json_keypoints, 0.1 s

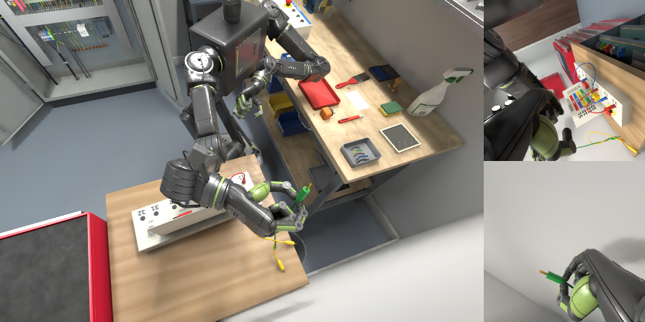R 568 -508 495, 56 82 -11, 83 -56 1, 0, tips 18 37 106, 19 55 108, 7 45 63, -10 42 56, -22 42 51. L 266 -209 214, 71 -63 -31, 66 75 1, 15, tips 18 -25 106, 17 -68 108, 6 -43 74, -10 -40 66, -22 -40 59. Base. Camera 556 -703 894, -27 42 -87, 81 59 4
{"right": {"points": [500.3, -606.3, 507.5, 559.5, -502.2, 494.5, 576.0, -513.5, 494.7], "thumb": [17.6, 36.9, 105.9], "index": [18.7, 55.3, 107.9], "middle": [6.7, 45.2, 63.0], "ring": [-9.7, 42.0, 56.1], "little": [-21.8, 41.7, 50.6]}, "left": {"points": [180.3, -133.9, 250.7, 277.7, -196.1, 213.7, 254.4, -222.4, 213.4], "thumb": [17.5, -25.4, 106.2], "index": [17.1, -67.7, 107.8], "middle": [6.5, -43.3, 74.3], "ring": [-10.3, -40.2, 66.1], "little": [-21.8, -39.6, 59.3]}, "base": [0.0, 0.0, 0.000]}

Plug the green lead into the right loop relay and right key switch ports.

{"right": {"points": [487.0, -619.9, 506.9, 547.9, -516.8, 493.9, 564.3, -528.4, 494.1], "thumb": [17.8, 41.6, 103.6], "index": [19.3, 50.5, 105.6], "middle": [6.8, 44.5, 62.6], "ring": [-9.8, 41.4, 56.8], "little": [-21.5, 41.8, 50.5]}, "left": {"points": [180.3, -133.8, 250.6, 277.7, -195.9, 213.7, 254.4, -222.3, 213.4], "thumb": [17.5, -25.4, 106.0], "index": [17.0, -68.1, 107.5], "middle": [6.5, -43.3, 74.5], "ring": [-10.3, -40.4, 65.5], "little": [-21.6, -39.6, 59.3]}, "base": [-0.1, -0.2, 0.000]}
